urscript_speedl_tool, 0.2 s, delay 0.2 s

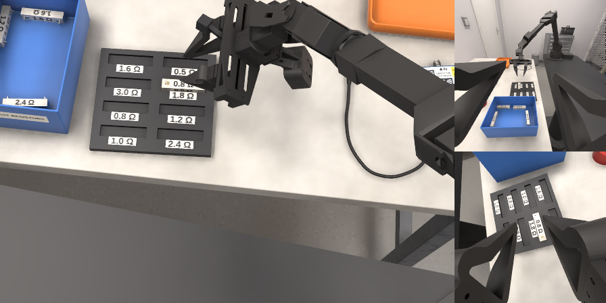R -13 884 449, -64 77 7, 10 -1 99, 36. L -366 660 440, 99 5 -14, -15 22 -96, 66. Camera 978, 4 94 35, 100 -4 0

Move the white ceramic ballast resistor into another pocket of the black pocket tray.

speedl(in_tool([-0.027, 0.012, 0.039, 0.05, -0.14, -0.10]), a=5) # right
rq_move(115) # right
speedl(in_tool([0.000, 0.000, 0.000, 0.00, 0.00, 0.00]), a=5) # left
rq_move(0) # left
